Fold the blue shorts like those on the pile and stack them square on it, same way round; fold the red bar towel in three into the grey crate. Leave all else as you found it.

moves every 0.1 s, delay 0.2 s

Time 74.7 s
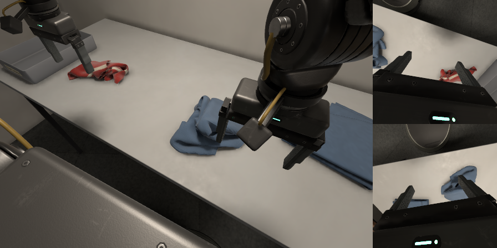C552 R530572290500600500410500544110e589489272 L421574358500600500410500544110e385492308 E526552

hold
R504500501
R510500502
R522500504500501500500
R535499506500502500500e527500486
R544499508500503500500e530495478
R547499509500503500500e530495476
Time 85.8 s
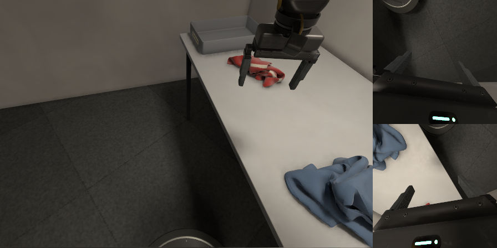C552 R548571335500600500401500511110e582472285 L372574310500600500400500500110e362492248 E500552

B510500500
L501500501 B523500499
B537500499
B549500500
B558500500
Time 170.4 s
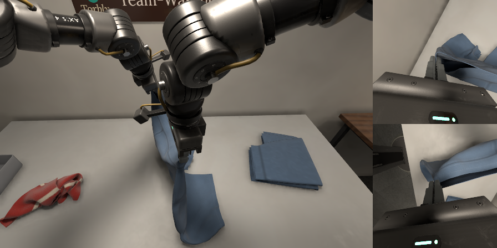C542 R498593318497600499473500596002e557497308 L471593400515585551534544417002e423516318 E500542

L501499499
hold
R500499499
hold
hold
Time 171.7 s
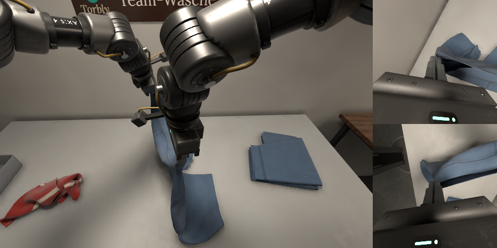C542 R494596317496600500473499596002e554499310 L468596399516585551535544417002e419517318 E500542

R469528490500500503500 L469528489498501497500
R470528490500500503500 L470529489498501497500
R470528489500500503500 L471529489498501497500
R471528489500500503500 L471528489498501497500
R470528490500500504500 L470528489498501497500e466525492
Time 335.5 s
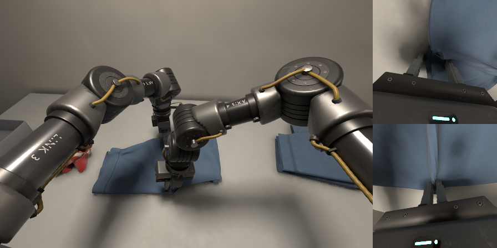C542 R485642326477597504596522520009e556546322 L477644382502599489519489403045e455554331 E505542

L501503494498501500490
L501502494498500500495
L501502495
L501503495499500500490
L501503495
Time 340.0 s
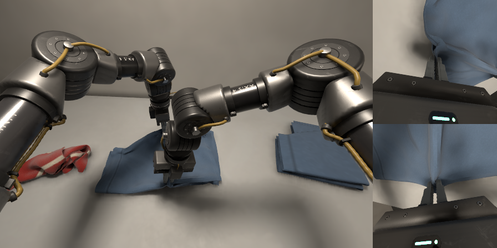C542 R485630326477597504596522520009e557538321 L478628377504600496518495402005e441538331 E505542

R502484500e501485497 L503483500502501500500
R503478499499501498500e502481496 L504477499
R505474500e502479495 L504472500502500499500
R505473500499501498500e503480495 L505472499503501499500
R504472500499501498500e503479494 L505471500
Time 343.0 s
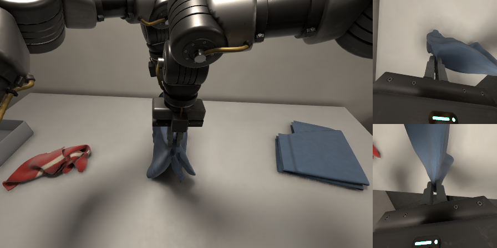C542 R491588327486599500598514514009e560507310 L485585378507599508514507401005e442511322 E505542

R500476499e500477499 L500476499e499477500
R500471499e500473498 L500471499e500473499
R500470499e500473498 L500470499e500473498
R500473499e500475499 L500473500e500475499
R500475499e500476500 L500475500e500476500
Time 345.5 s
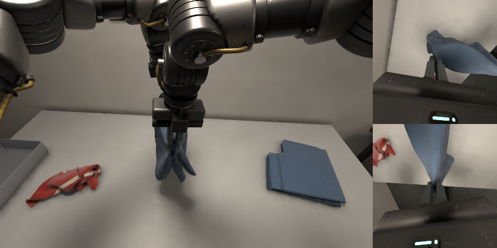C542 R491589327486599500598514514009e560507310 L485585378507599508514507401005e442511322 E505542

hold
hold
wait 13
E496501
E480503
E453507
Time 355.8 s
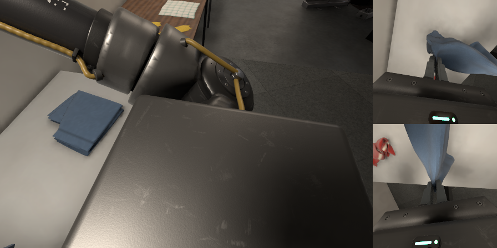C555 R402584240497599486504514599009e431503304 L351581243493599508600507496005e397507190 E425555

E649486
E656486
E653486
E639488
E616490
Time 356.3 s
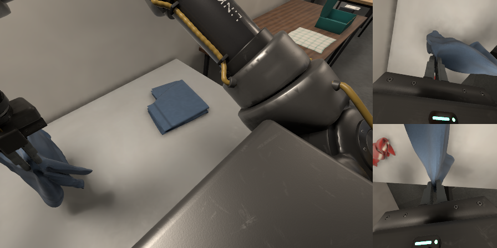C551 R432585301489599491568514572009e497504331 L396582337500599511573507432005e396508267 E467551

E585492
E550495
hold
hold
hold
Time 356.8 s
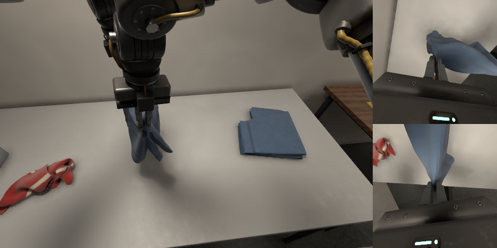C548 R476586325486599498595514529009e547505319 L462583375505599509529507405005e428509313 E496548

hold
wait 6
B500500496
B500500489
L501499500 B500500481
B500500473
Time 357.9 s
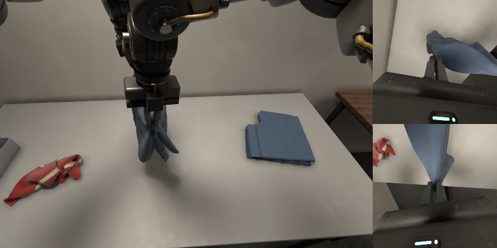C548 R478586326486599498595514528009e549505318 L465583375505599509528507404005e430509315 E497548

R503499500 L503499500 B500500466
B500500458
B500500452
R501500499 B500500446
L501499500 B500500440
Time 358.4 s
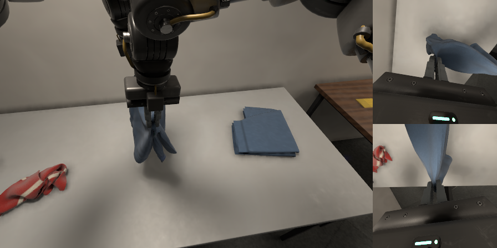C548 R478586326486599498595514528009e549505318 L465583375505599509528507404005e430509314 E497548

R501499499500501500500 L502499500 B500500435
L502499499501501500500 B500500429
B500500425
L501499499 B500500422
R501500499 B500500419
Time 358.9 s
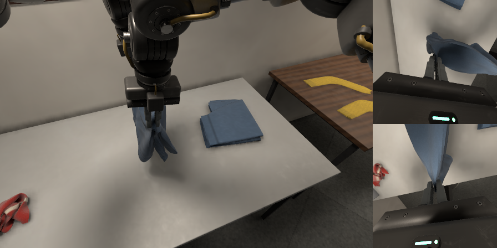C548 R478586325486599498595514527009e552505317 L465583375506599509527508404005e432509316 E497548

B500500415
B500500414
B500500414
L501498499 B500500414
B500500414
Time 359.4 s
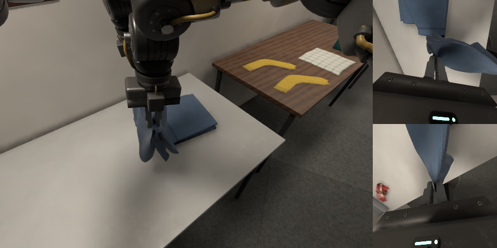C548 R478587326486599498595514527009e549505318 L465583375506599510527508404005e430509314 E497548

B500500415
B500500417
B500500420
R500499499 B500500423
B500500427
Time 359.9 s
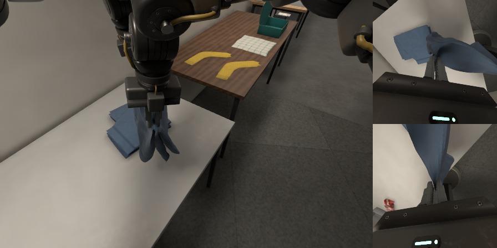C548 R478587326486599498595514527010e552505317 L465583375506599510527508404005e433509316 E497548

L499499499 B500500431
B500500437
B500500443
B500500449
R499499499 B500500456
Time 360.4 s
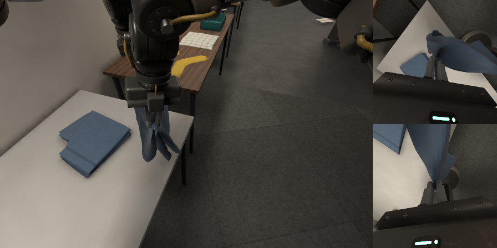C548 R478586326486599498595514527010e551505317 L465583375505599510527508404005e431509316 E497548

R499499499 L499499499 B500500463
L498499499 B500500470
B500500478
R499500499 L498499500500499500500 B500500486
R498500499 L498500499 B500500493
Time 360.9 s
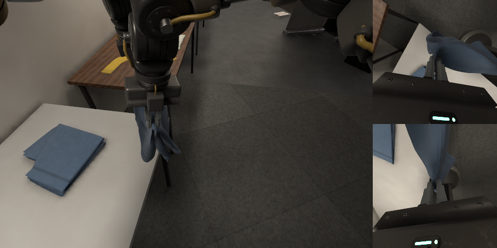C548 R478586326486599498595514527010e549505318 L465583375505599510527508404005e430509315 E497548

R498500499500499500500 B504500498
B511500500
B521500501
L500501504 B531500501
B541500500
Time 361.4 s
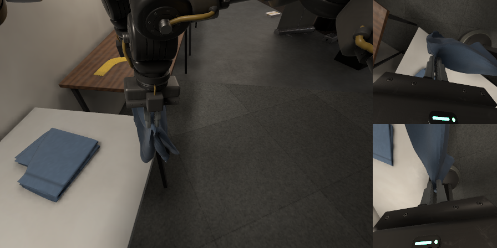C548 R478586326486599499595514528010e548505321 L465582375505599510528508404005e429509317 E497548

B548500500
B554500500
B559500500
B564500500
B567500501
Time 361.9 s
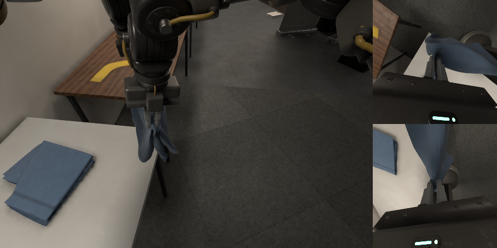C548 R478587325486599498595514528010e548505322 L465583375505599510528508404005e429509318 E497548

B567500501
B566500500
B565500500
B562500500
B557500500
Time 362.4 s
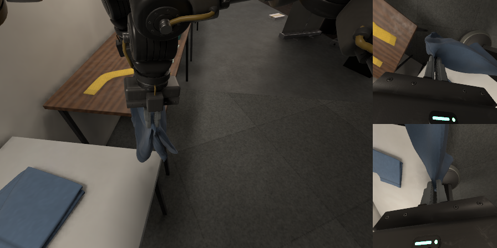C548 R478587325486599498595514528010e548505321 L465583375505599509528508404005e429509317 E497548

B550500500
B542500500
B534500500
B524500500
B514500500
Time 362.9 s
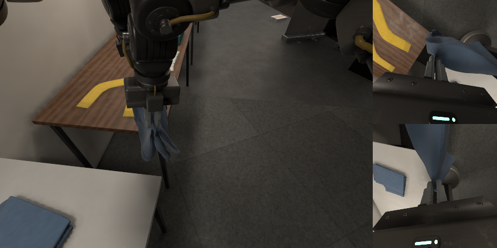C548 R478587325486599498595514528010e549505317 L465583375505599509528507404005e429509313 E497548

B506500501
B501500505
B499500513
R500499499 B499500522
L498500500 B500500531
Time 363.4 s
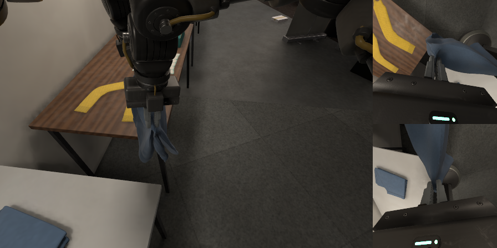C548 R478587325486599498595514528010e548505319 L465583375505599509528508404005e428509314 E497548

R498500501 B500500539
B500500547
L498499499 B500500554
R499499498 L499498498 B500500560
R499499498 B500500565
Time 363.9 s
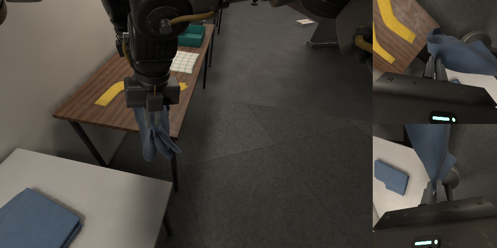C548 R478587325486599498595514528010e546505319 L464583375505599509528508404005e427509312 E497548

L499499499 B500500571
B500500575
R499499499 B500500579
B500500582
B500500585
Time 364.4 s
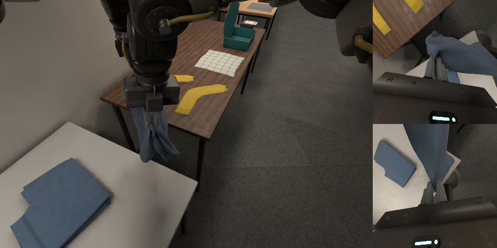C548 R478587325486599498595514528010e545505319 L464583375505599509528508404005e426509312 E497548

B500500586
B500500585
B500500585
B500500584
B500500582
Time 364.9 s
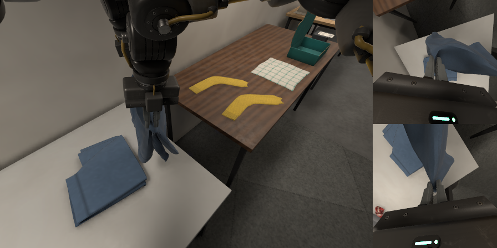C548 R477586325486599498595514528009e545505319 L464583375506599510528508404005e426509312 E497548

B500500577
B500500574
B500500569
B500500564
B500500558
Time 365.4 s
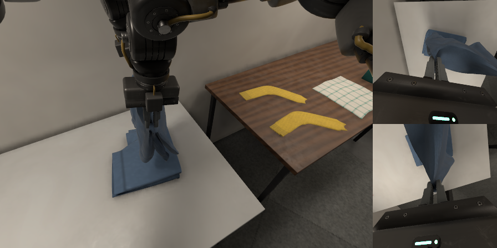C548 R478586325486599498595514528009e546505319 L464583375506599510528508404005e427509312 E497548

B500500552
B500500544
R502500500 L502499500 B500500536
B500500527
L503499500 B500500519
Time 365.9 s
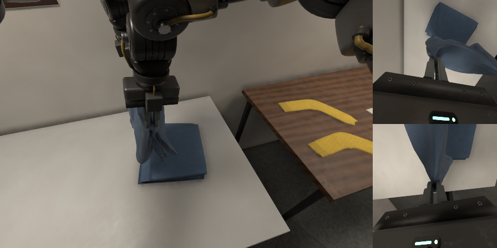C548 R478586325486599498595514528009e547505319 L464583375506599510528508404005e428509313 E497548

R502499500 B500500511
L502499500
hold
hold
hold
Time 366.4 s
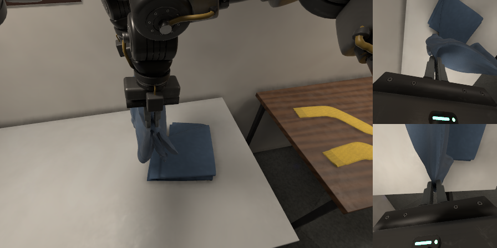C548 R478586326486599498595514528009e549505318 L465583375505599510528508404005e430509314 E497548

hold
hold
hold
hold
hold
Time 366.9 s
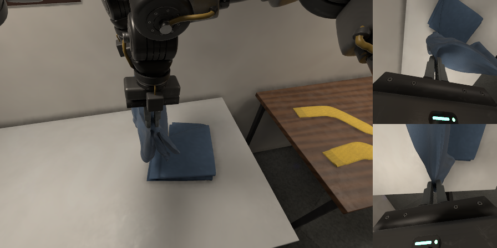C548 R478586326486599498595514528009e549505318 L465583375505599510528508404005e429509314 E497548

hold
hold
hold
hold
hold
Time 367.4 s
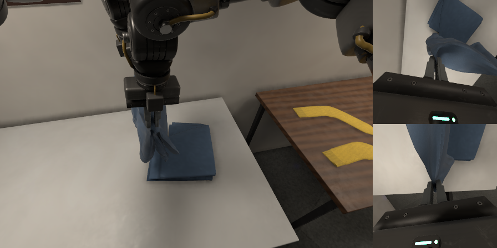C548 R478586326486599498595514528009e548505318 L465583375505599510528508404005e429509314 E497548

hold
hold
hold
hold
hold
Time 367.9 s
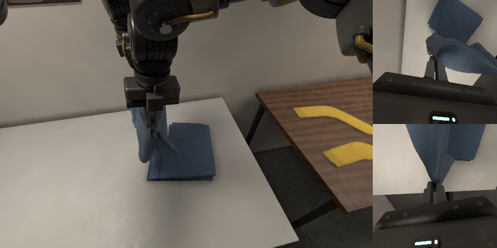C548 R478586326486599498595514528009e548505318 L465583375505599510528508404005e429509314 E497548

hold
hold
hold
hold
hold
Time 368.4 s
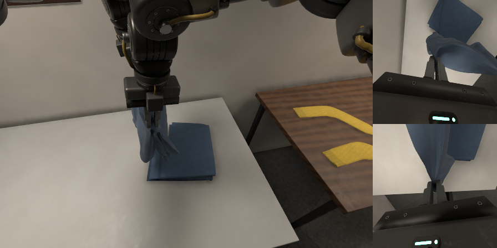C548 R478586326486599498595514528009e548505318 L465583375505599510528508404005e429509314 E497548

hold
hold
hold
hold
hold
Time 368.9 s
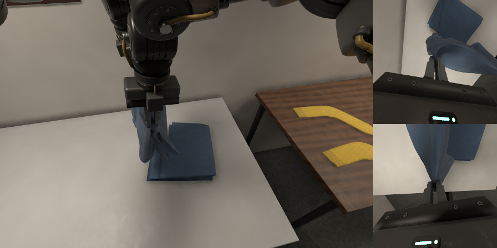C548 R478586326486599498595514528009e548505318 L465583375505599510528508404005e429509314 E497548

hold
hold
hold
hold
hold
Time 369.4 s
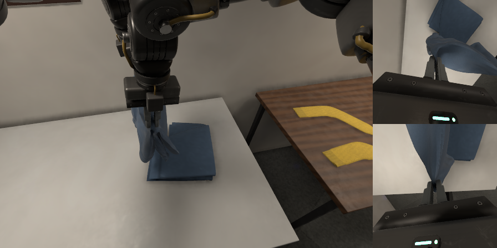C548 R478586326486599498595514528009e548505318 L465583375505599510528508404005e429509314 E497548

hold
R497499500500501501500 L498499501500501500500
R492498501499502502500 L494498502500502501500
R484496503498503503500 L489496504501503502500
R478494505498504504500 L484494505501504502500
R474493505497504505500 L481493507501504502500
R472493505497505506500 L479493507501505502500
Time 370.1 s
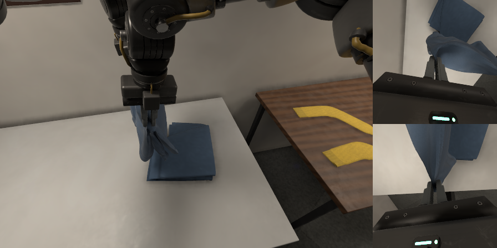C548 R474586326484599497595516525009e547506318 L462582376504599510525508404005e429508314 E497548

R473493506497505506500 L480494507501505503500
R474493506497505506500 L481494507501505503500
R473493506497505505500 L482493508501505503500
R473493505497505505500 L481492508501505503500
R472493505496505506500 L480493507502505503500
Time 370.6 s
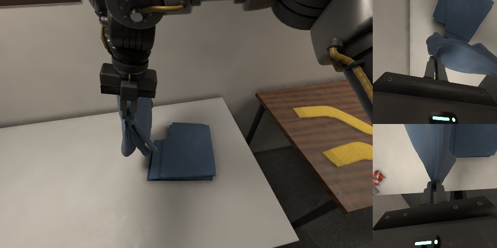C548 R461582329474596494595526516009e540509318 L453579380501599511517511402005e429507313 E497548

R473493505496505506500 L480493506501505503500
R474493506496505505500 L480493507501505503500
R476493506497505505500 L483494507501505503500
R482495504498504504500 L487495505
R488496502499502503500 L492497503501502501500
